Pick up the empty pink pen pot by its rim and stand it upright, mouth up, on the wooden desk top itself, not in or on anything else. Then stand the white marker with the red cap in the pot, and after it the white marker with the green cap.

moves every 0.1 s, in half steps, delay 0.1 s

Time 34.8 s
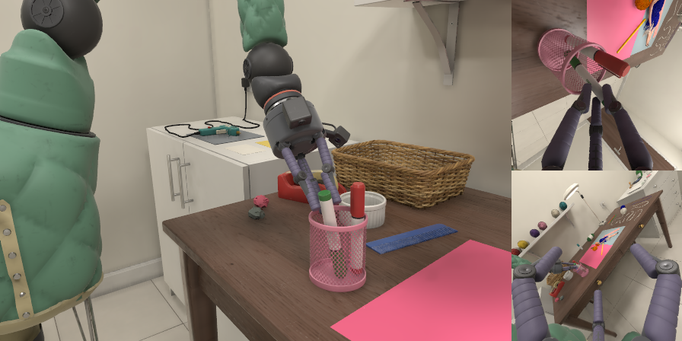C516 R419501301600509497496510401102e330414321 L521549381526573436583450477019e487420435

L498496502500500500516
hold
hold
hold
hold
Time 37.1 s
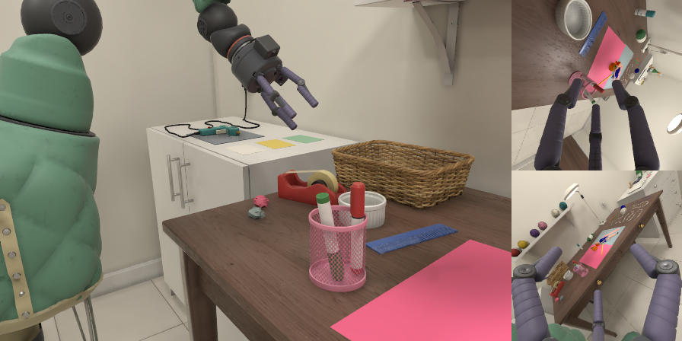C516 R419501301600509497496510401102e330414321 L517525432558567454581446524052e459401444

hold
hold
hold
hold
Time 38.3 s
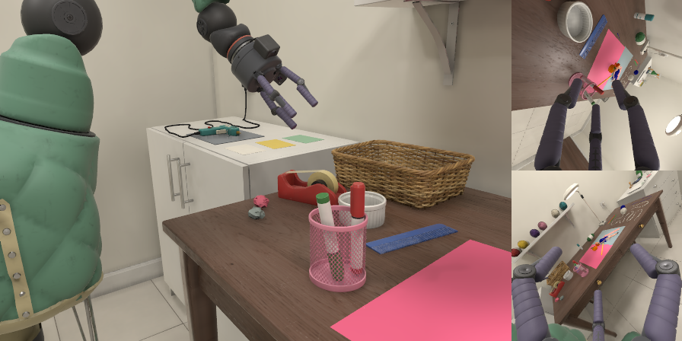C516 R419501301600509497496510401102e330414321 L517525432559567455581446524052e459401443

done
